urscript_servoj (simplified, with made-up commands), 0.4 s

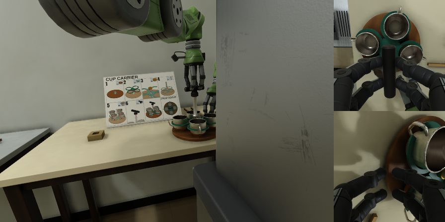R joints 10 21 17 57 144 145 -3, 516 -183 850, -23 39 -89, -45 77 45, 7, tips 19 -11 147, 18 11 147, -18 11 147, -18 -12 147. L joints -36 -3 85 26 128 137 -17, 456 -76 1000, -1 0 -100, 100 -1 -1, 13, tips 19 13 145, 18 -16 146, -18 -14 146, -18 15 146. Torso joints 766. Base. Camera -164 175 1080, 95 -19 -26, -22 -97 -8
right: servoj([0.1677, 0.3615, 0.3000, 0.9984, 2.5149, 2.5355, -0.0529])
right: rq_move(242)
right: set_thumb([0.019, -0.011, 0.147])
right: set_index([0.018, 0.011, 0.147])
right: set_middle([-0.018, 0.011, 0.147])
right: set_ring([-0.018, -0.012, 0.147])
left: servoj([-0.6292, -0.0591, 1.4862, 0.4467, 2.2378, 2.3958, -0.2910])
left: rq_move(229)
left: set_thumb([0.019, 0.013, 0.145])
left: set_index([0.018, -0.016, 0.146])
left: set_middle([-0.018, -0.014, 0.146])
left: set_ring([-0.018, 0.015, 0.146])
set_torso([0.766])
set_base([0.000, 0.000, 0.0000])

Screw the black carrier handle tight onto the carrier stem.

right: servoj([0.1675, 0.3564, 0.3154, 1.0001, 2.4990, 2.5585, -0.0662])
right: set_middle([-0.018, 0.012, 0.147])
left: servoj([-0.6311, -0.0584, 1.5178, 0.4058, 2.2440, 2.3793, -1.2382])
left: rq_move(255)
left: set_thumb([0.019, -0.012, 0.131])
left: set_index([0.018, 0.023, 0.123])
left: set_middle([-0.018, 0.023, 0.123])
left: set_ring([-0.018, -0.022, 0.124])
set_torso([0.761])
set_base([0.000, 0.000, 0.0005])
